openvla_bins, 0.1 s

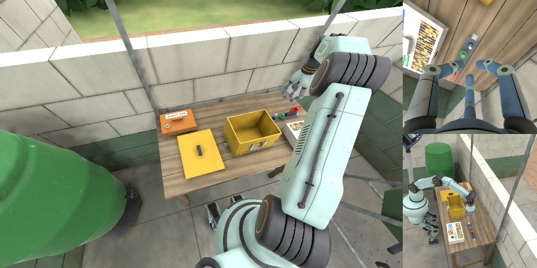R 489 -208 744, 0 54 84, -26 -81 53, 28, tips 0 -22 147, 19 11 146, -19 11 146. Base. Camera 719, 0 -54 -84

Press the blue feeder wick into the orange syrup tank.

128 133 136 128 128 128 50 128 128 128 128 128 128 128 128 128 128 128 128
